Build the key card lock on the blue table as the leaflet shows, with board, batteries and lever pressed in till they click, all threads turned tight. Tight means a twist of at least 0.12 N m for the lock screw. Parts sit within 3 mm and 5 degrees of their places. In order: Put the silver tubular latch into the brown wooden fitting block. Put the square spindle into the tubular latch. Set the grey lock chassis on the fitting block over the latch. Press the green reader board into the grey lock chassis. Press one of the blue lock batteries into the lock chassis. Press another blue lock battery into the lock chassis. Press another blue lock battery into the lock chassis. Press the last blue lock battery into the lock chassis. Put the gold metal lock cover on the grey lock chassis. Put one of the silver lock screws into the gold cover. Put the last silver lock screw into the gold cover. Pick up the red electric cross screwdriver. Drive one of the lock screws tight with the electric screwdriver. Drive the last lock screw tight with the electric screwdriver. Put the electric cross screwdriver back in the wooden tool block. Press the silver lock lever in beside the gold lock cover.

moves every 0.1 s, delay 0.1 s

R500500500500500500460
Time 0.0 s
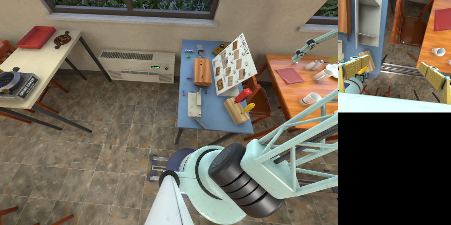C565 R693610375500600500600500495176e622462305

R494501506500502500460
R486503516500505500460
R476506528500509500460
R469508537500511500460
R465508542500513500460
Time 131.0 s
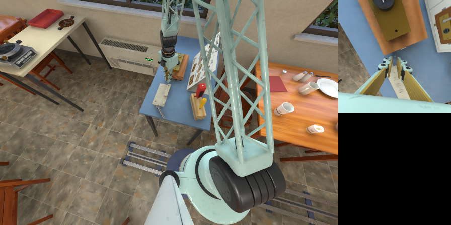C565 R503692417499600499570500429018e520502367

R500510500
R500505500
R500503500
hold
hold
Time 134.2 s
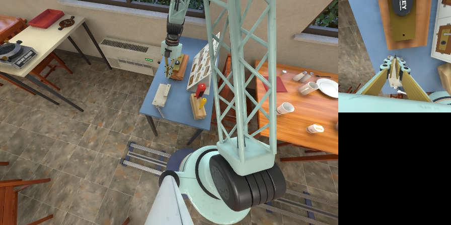C565 R503676418488596473592500460008e530502371

R506489510478465506500
R506494510478465503500
R506496510477464499500
R507496510477463496500
R508496511478462492500
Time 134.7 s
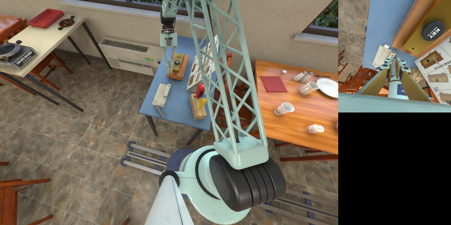C565 R506672423509580441599501516008e524525384

R508496511478460490500
R507496511479459486500
R508495512481458482500
R508494513484457479500
R507495514486457477500
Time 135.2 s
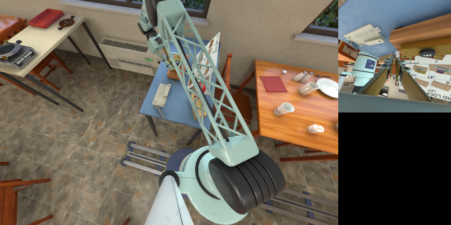C565 R511669429564551442567501574008e500558389

R505497514490459477500
R504501512493463479500
R502506508496473485500
R501510505498484492500
R501510503499492497500
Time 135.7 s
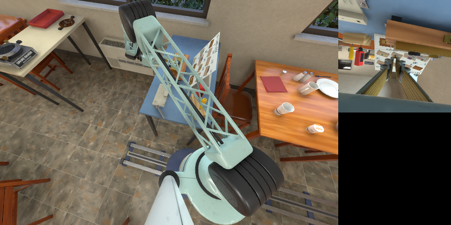C565 R514670435598516488513500599008e474569378

R501506502500496499500
hold
hold
hold
hold
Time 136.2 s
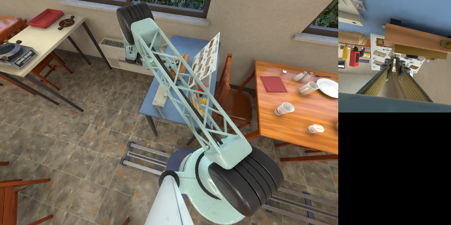C565 R514671436598515491509500600008e473569378

hold
R499502500500500499500
R498505501500500498500
R499506501
R501504500500500498500
R502503499
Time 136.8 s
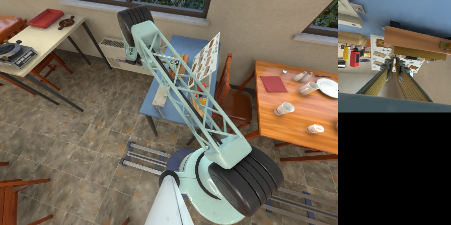C565 R513673436599514491509500600008e473572378

hold
R502502500
hold
R501502500
R499502499
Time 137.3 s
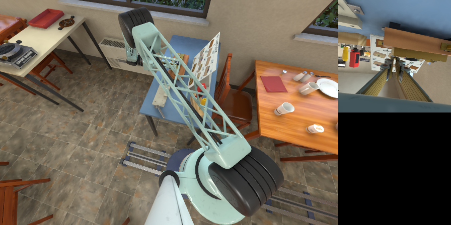C565 R514674436599513491509500600008e473573378

R499502500
R500502500
R499502500
hold
hold
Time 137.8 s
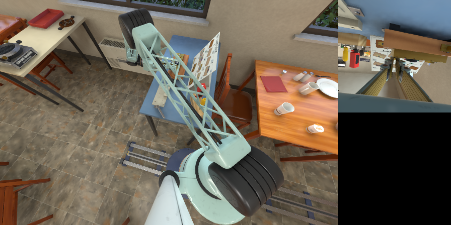C565 R514675436599513491509500600008e472574379

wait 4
R499501500500500501510
R499501500500500501506
hold
hold
R501494500
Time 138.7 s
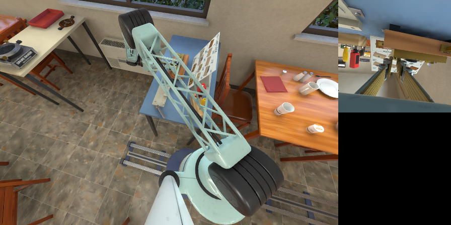C565 R514675436599513491509500600014e473574378

R501484500
R503478495501498503500
R507481487501495509500
R510483481501493513500
R511485479500493514500
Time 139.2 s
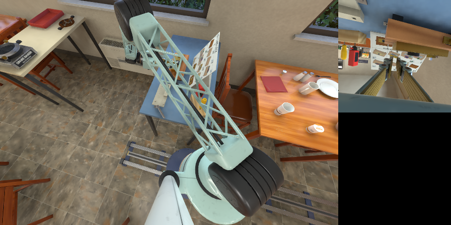C565 R516667432598520497504499600014e474553374

R511487479499494515500
R512487477499494517500
R512486477499494517500
R512486476498494517500
R513487476497494518500
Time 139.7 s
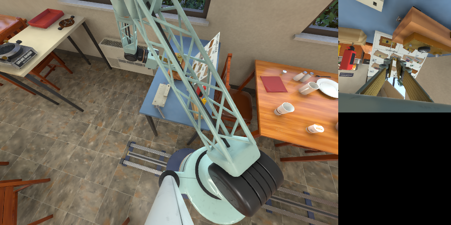C565 R522660421589544511488499599014e481518361

R514486475496494518500
R514485475496494518500
R514485474495495518500
R515484472495496519500
R515484471494497519500
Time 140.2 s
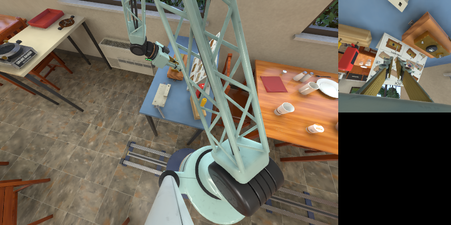C565 R529654409573566519476499597014e496492348

R516483470493498520500
R517482468493499521500
R519481468493500521500
R518481468493502521500
R517482469492503521500
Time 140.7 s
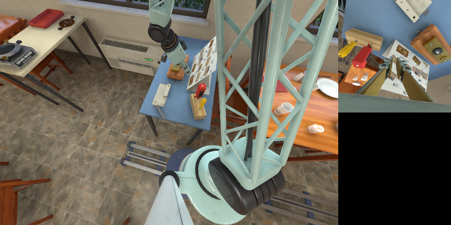C565 R538644391542590514471498596014e528462325

R517483470493504520500
R516484472494505519500
R514485474494506518500
R514485475494506517500
R514488475495505517500
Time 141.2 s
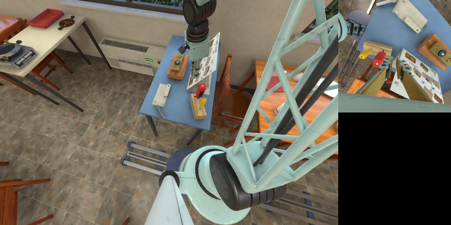C565 R546636377513599505477498597014e546452311

R514490474495505517500
R514492474495505517500
R510498481496504514500
R506505488498503509500
R503508495498501504500
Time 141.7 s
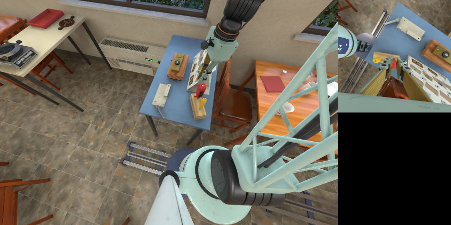C565 R553631364483599499486499599014e564448303

R502506497498500502500
R501503498499500501500
hold
R500500500
hold
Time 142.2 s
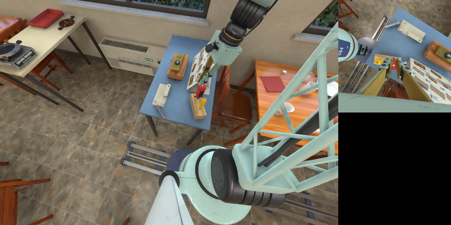C565 R554634362480598498487500599014e565449305

hold
hold
R500500500500500500540
R500500500500500500540
R500500500500500500540
R500500500500500500536
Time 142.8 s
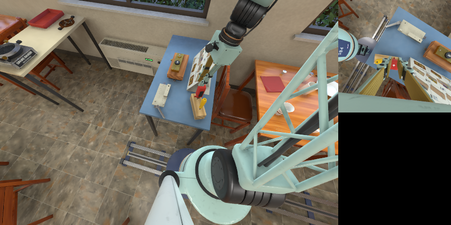C565 R554634363480598497487500599037e565449305

hold
hold
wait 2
R503503501
R509509502500501500500
R514516502
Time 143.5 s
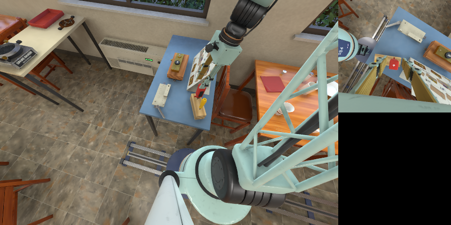C565 R554634363480598497487500599059e566449306

R513522501
R508526501
R503528501
R501526500
R500523499500500499500
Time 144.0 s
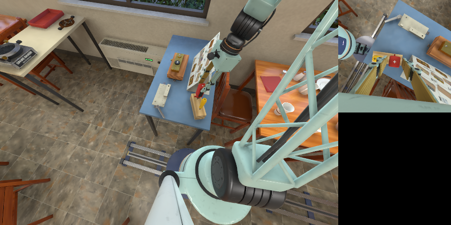C565 R559646363479598497487500599059e570455318

R500518500
R500513501
R500507500
R500504499
hold
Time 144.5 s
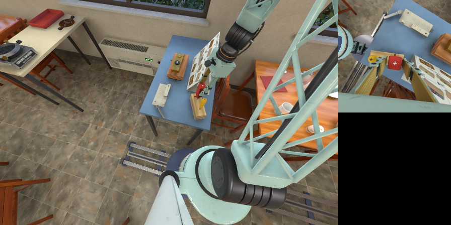C565 R559654363480598497487501599059e571460327

R500501500
hold
hold
hold
R500500500500500500475
hold
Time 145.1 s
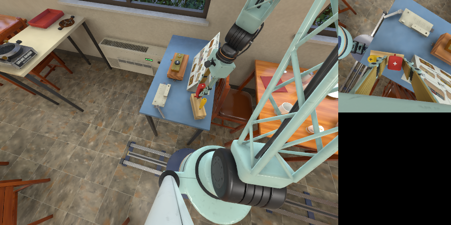C565 R559655363480598497487500599059e571460327

hold
hold
hold
hold
R500495500
R500483500500500500490
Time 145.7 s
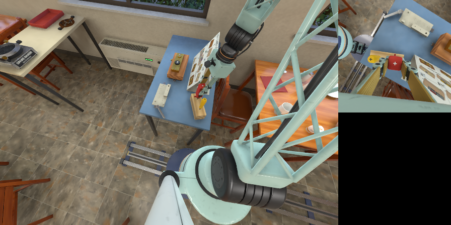C565 R559655363480598497487500599041e571460327

R500472499
R500465499
R498466503500502500500
R495469510500504500500
R489477521500508500500
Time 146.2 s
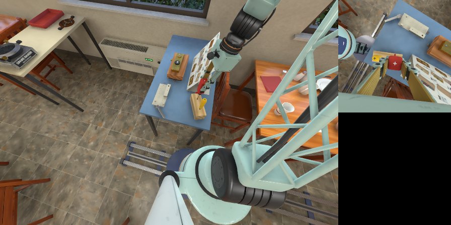C565 R559642364480598497489500599041e569453314

R481484534500513501500
R476489543500517501500
R474490547501519501500
R474489546502520501500
R474489547502520501500
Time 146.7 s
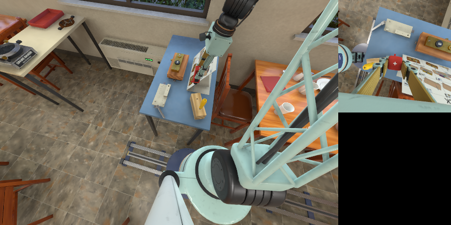C565 R549633381481598500513502599041e562452314

R474489547502520502500
R474490547502519502500
R474490547503519501500
R474489547503520501500
R473490547502520501500
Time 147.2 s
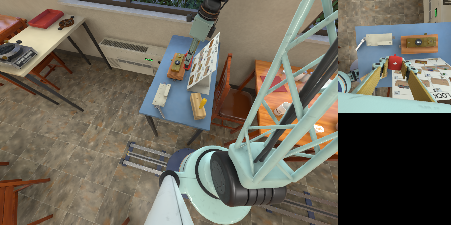C565 R534627408483598509550501587041e553457322

R474490547502519501500
R474492546503519501500
R476496543503518501500
R481502534503514501500
R489508521502508501500
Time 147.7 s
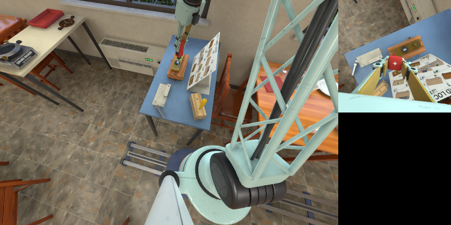C565 R522624429487598514574500567041e546462330

R495509510502504501500
R498507504502502501500
R499504501501501501500
R500501500
hold
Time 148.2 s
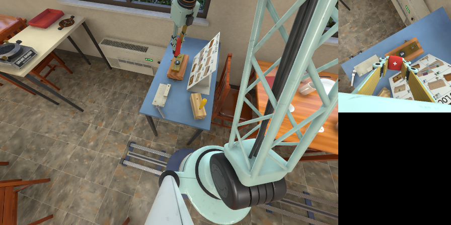C565 R518628435488598517580500560041e544465335

hold
hold
hold
R500505499
R500510499
R500512499
